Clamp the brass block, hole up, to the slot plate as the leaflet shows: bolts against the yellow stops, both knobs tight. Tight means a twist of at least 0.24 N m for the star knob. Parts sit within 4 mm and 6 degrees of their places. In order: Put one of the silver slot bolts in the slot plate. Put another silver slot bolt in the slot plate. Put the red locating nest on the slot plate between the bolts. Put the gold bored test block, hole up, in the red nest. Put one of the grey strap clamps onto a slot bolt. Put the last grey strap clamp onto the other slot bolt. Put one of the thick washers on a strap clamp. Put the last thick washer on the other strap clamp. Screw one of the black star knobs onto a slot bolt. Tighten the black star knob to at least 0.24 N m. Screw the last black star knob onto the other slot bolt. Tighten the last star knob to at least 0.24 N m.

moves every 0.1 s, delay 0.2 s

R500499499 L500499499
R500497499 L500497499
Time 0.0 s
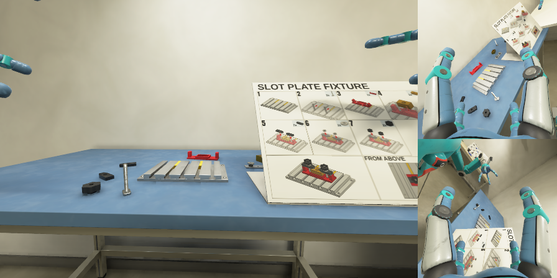C506 R576467305401511500499488599126t500427623i572500623m500572623r428500623e639514257 L442473297570521568571470436126t500573623i573500623m500427623r427500623e381528243 E487506

R500494499e496501505 L500494499e495493496
R501489499e492500509 L500489499e492486492
R501485499e491495508 L500485499e492481490
R501481499e492489507 L500481499e494477491
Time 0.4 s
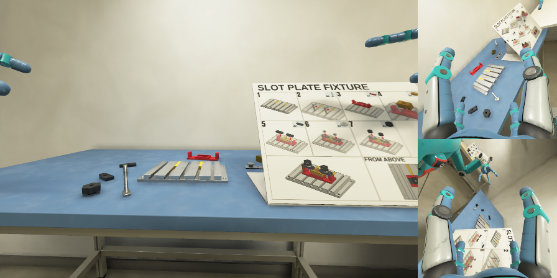C506 R576467305401511500499488599126t500427623i572500623m500572623r428500623e638516259 L442473297570521568571470436126t500573623i573500623m500427623r427500623e379527241 E487506

R500477499e493485507 L500477499e494474492
R500473499e494482508 L500474499e493471494
R500472499e495480508 L500472499e493470497
R500475499e495482506 L500474499e495473497
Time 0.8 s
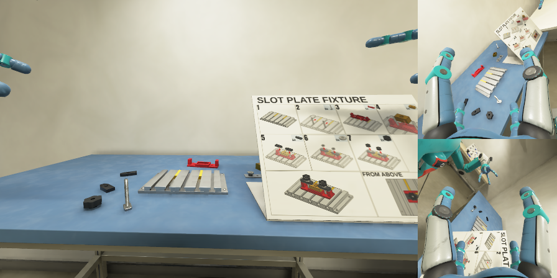C506 R576467305401511500499488599126t500427623i572500623m500572623r428500623e635518263 L442473297570521568571470436126t500573623i573500623m500427623r427500623e376524239 E487506

R500478499e496483504 L501477500501500500500e497476496
R500480499e496484502 L501480500e498479495
R500479500501500500500e496483502 L500479499e498478495
R500480500e496482502 L500480499e499479495
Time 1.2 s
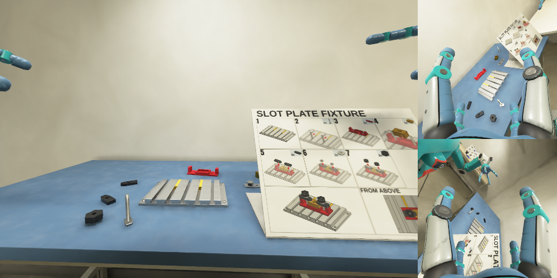C506 R576466305401511500499489599126t500427623i572500623m500572623r428500623e633519265 L443472297570521568571471436126t500573623i573500623m500427623r427500623e374522237 E487506

R501478499e497482502 L500479499e498478496
R501478499e497482502 L500479500e498478497
R500479499e497482502 L500479500e498478497
R500480500e497483501 L500480499e498479496
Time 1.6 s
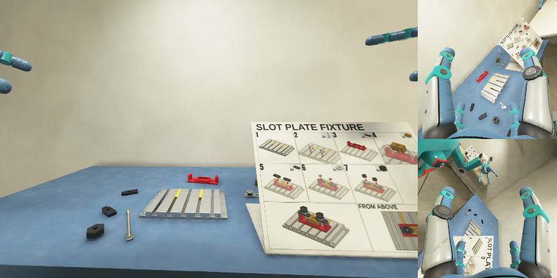C506 R576466305401511500499488599126t500427623i572500623m500572623r428500623e631520267 L443472297570521568571471436126t500573623i573500623m500427623r427500623e373521236 E487506

R500480500e497483501 L500480499e498479496
R500479499e497482502 L500478499e498477497
R500479499e497482502 L500478500e498477497
R500478499e497481502 L500478499e498477497
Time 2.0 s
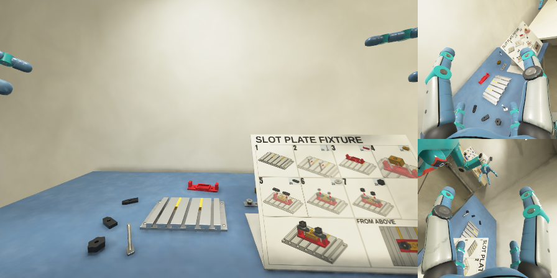C506 R576467305401511500499488599126t500427623i572500623m500572623r428500623e630521268 L442472297570521568571471436126t500573623i573500623m500427623r427500623e372521234 E487506

R500479500e497482502 L500480499e499479497
R500479500e497482502 L500480499e498478497
R501480499e497483501 L500481500e498479497
R501480499e497483501 L500480499e499479497
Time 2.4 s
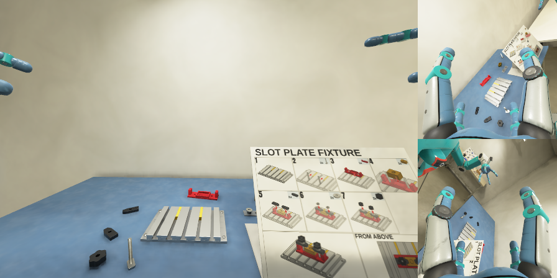C506 R576467305401511500499488599126t500427623i572500623m500572623r428500623e629522269 L442473297570521568571471436126t500573623i573500623m500427623r427500623e371520233 E487506

R500479499e497481501 L500479499e498478497
R500479499e497481502 L500478499e498477497
R500478499e497481502 L500478499e498476498
R500478500e497481503 L500479499e497476497
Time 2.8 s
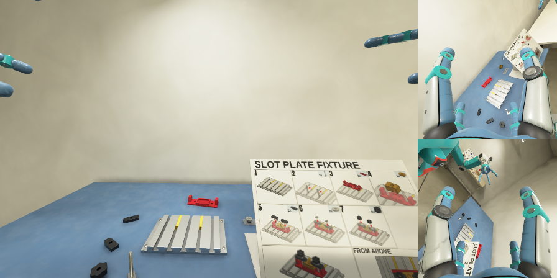C506 R576467305401511500499488599126t500427623i572500623m500572623r428500623e628523269 L442473297570521568571471436126t500573623i573500623m500427623r427500623e371519232 E487506

R500479500e496482503 L500479500e497476497
R500481499e495484502 L500481500e498478496
R500485499e495487500 L500485499e498482494
R500490499e496492500 L500490499e498487494
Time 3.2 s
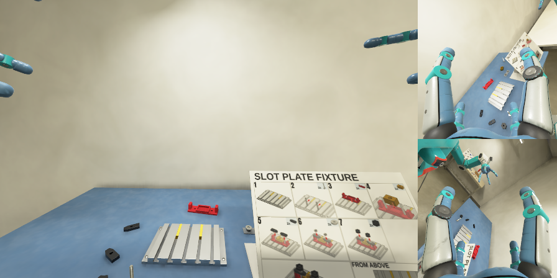C506 R576468306401511500499488599126t500427623i572500623m500572623r428500623e626524271 L442473298570521568571471436126t500573623i573500623m500427623r427500623e369518231 E487506

Re497497501 L500495499500500500500e497492496
hold
hold
hold
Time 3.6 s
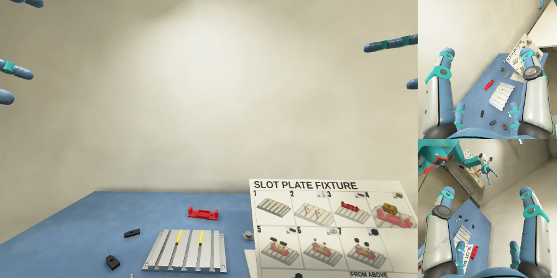C506 R576469305401511500499488599126t500427623i572500623m500572623r428500623e625525271 L442475297570521568571471436126t500573623i573500623m500427623r427500623e368518229 E487506

hold
hold
E502513
E506540
E511575
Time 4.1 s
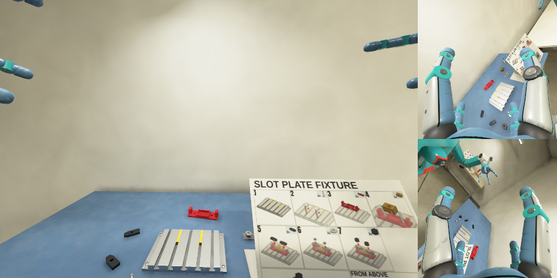C506 R576469305401511500499488599126t500427623i572500623m500572623r428500623e625525271 L442475298570521568571471436126t500573623i573500623m500427623r427500623e368517229 E487506

E515605
E518623
E518625
E516610
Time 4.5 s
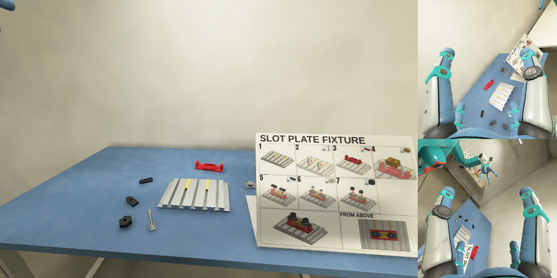C528 R580460301401511506504488599126t500427623i572500623m500572623r428500623e627516264 L446466301574521564567471432126t500573623i573500623m500427623r427500623e369508236 E490528

E512580
hold
hold
hold
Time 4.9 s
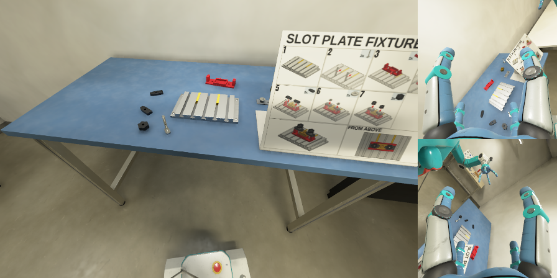C551 R584451300401511512510488599126t500427623i572500623m500572623r428500623e629507260 L451457307578521559563471428126t500573623i573500623m500427623r427500623e370500248 E494551

hold
hold
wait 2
R502501502497502496500t500507500i493500500m500493500r507500500 L500497499t500492500i492500500m500508500r508500500
R504505505494504491500t500512500i488500500m500488500r512500500 Lt500488500i488500500m500512500r512500500
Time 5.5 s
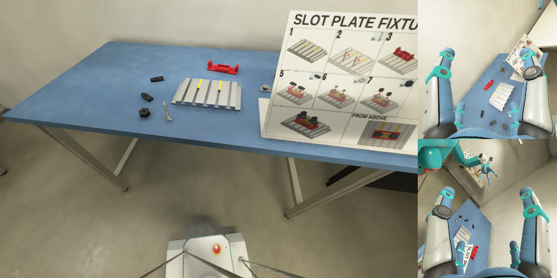C552 R584450300401511512511488599126t500427623i572500623m500572623r428500623e630507260 L451456308578521559563471428126t500573623i573500623m500427623r427500623e370499248 E494552

R507511511490507484500t500511500i489500500m500489500r511500500 L500497499t500489500i489500500m500511500r511500500
R510516516487510478500t500509499i490500499m500490499r510500499 Lt500491499i489500499m500511499r511500499
R511520519486514474500t500506500i490500500m500490500r510500500e527458482 Lt500494500i489500500m500511500r511500500
R511522520486517472500t500505500i489500500m500489500r511500500e526454479 Lt500495500i489500500m500511500r511500500
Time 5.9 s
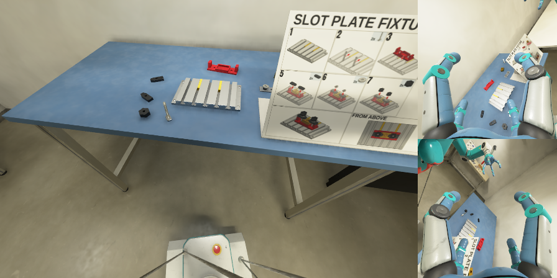C552 R587455304406529517517497599108t500439623i561500624m500561624r439500624e636498257 L451456308578521559563471428108t500561623i561500623m500439623r439500623e370499249 E494552

R512523520487520472500t500505500i488500500m500488500r512500500 Lt500495500i488500500m500512500r512500500
R512522521490522473500t500506500i489500500m500489500r511500500 Lt500494500i488500500m500512500r512500500
R511522521492524475500t500508500i489500500m500489500r511500500 Lt500492500i488500500m500512500r512500500
R511523521494525475500t500508500i494500500m500494500r506500500 Lt500491500i488500500m500512500r512500500
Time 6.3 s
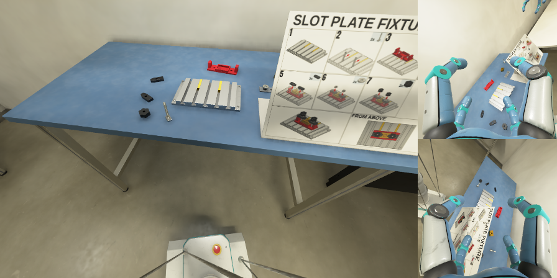C552 R592466313432568528542505591088t500446623i548500623m500548623r452500623e644480251 L451456308578521559563471428088t500554623i547500623m500453623r453500623e370499249 E494552

R511524521497526476500t500509500i495500500m500495500r505500500 Lt500491500i488500500m500512500r512500500
R511523520500527476500t500508500i496500500m500496500r504500500 Lt500492500i488500500m500512500r512500500
R511522519503527478500t500500499i497500500m500497500r503500500e498476506 Lt500488500i488500500m500512500r512500500
R510521518505524481500t500509498i483500496m500483496r517500496e495490514 Lt500488500i492500500m500508500r508500500
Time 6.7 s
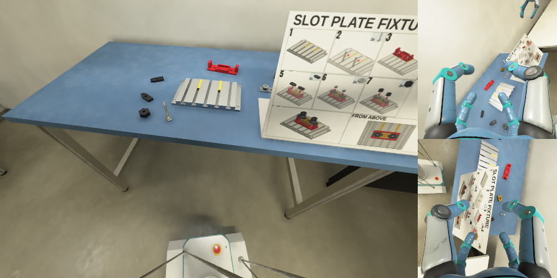C552 R598477322474588540572490569070t500456623i540500623m500540623r460500623e646464249 L451456308578521559563471428064t500543623i534500623m500466623r466500623e370499249 E494552

R508516514505518486500t500504500i498500500m500498500r502500500e495500515 Lt500488500i494500500m500506500r506500500
R505509508504511491500e496502511 Lt500487500i496500500m500504500r504500500
R502504503502506495500t500501501e499502505 Lt500496498i492500497m500508497r508500497
Lt500485493i476500488m500524488r524500488
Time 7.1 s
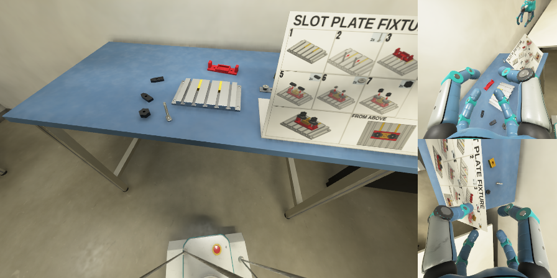C552 R603485329511587547584466543055t500463623i531500622m500531622r469500622e644462255 L451456308578521559563471428040t500529623i524500623m500476623r476500623e370499248 E494552

Ri502500500m500502500r498500500 Lt500496499i495500498m500505498r505500498
Lt500487495i486500493m500514493r514500493
Lt500505504i513500506m500487506r487500506
Lt500505503
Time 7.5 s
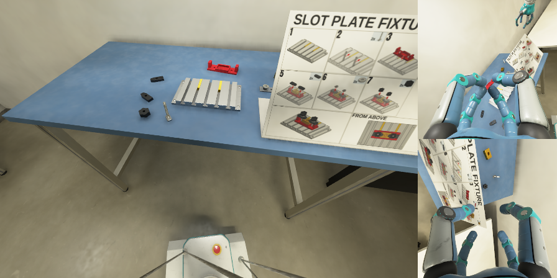C552 R603486330515587548584464540059t500463623i536500623m500536623r464500623e644462255 L451456308578521559563471428015t500518620i510500618m500490618r490500618e370499249 E494552

R500498499 Lt500507504
L501498498i506500502m500494502r494500502
R500498499
L500498499
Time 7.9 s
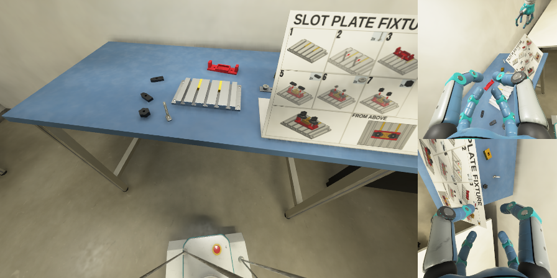C552 R603486330515587548584464540060t500464623i537500623m500537623r463500623e644462256 L451456308578521559563471428029t500522623i521500623m500479623r479500623e370499249 E494552

hold
hold
B500500496
B500500484
B500500466
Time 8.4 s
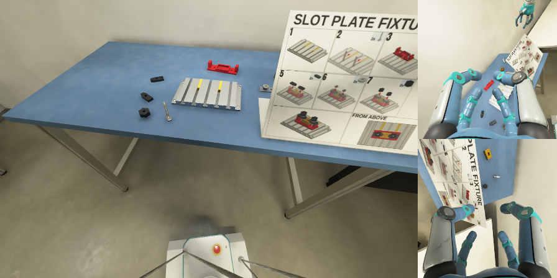C552 R603486330515587548584464540060t500464623i537500623m500537623r463500623e644462255 L451455307578521559563471428030t500522623i522500623m500478623r478500623e370498249 E494552

R502498497 B500499450
L502499500 B500498440
B500497434
R500500500 B500496431
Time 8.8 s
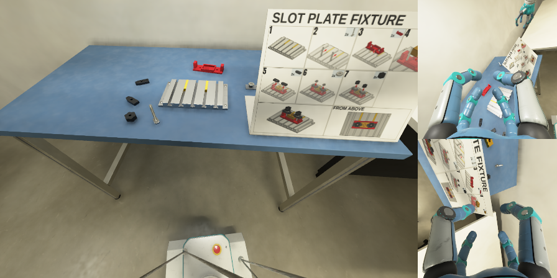C552 R603485330515587548584463540060t500464623i537500623m500537623r463500623e644462255 L451455307578521559563471428030t500522623i522500623m500478623r478500623e370498249 E494552

B501494436
B500491448
R500499501 L500499500 B500490464
B500489479
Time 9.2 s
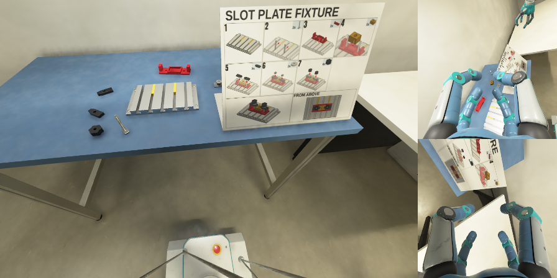C552 R603486330515587548584464540060t500464623i537500623m500537623r463500623e644462255 L452456308578521559563471428030t500522623i522500623m500478623r478500623e370498249 E494552

B503488494
R498499500 L499499499 B511487499
B522487505
B534488517
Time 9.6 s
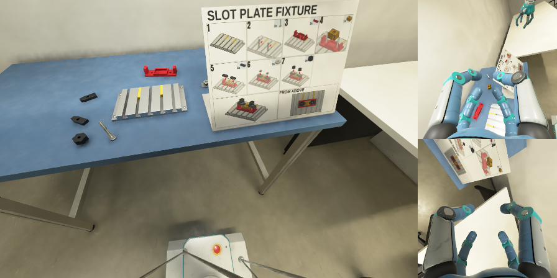C552 R603485330515586548584463540060t500464623i537500623m500537623r463500623e644462256 L451455307578521559563471428030t500522623i522500623m500478623r478500623e370499250 E494552

L498500505 B544489521
B552490521
R500499501 L500499500 B559491522
B564492522
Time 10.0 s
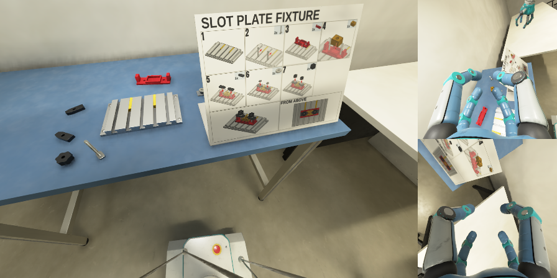C552 R603486330515587548584464540060t500464623i537500623m500537623r463500623e644462255 L451455307578521559563471428030t500522623i522500623m500478623r478500623e370498249 E494552

B567493522
B568494522
B566495522
B562496522
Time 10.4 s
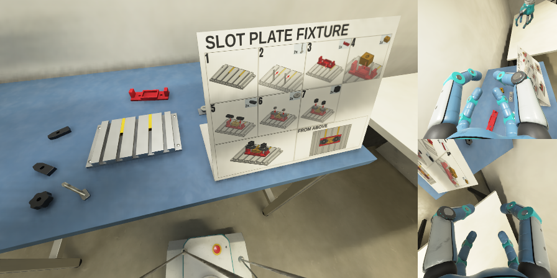C552 R603486330515587548584464540060t500464623i537500623m500537623r463500623e644462255 L451455307578521559563471428030t500522623i522500623m500478623r478500623e370498249 E494552

L500498497 B555497522
B547498522
B537498520
B526499517
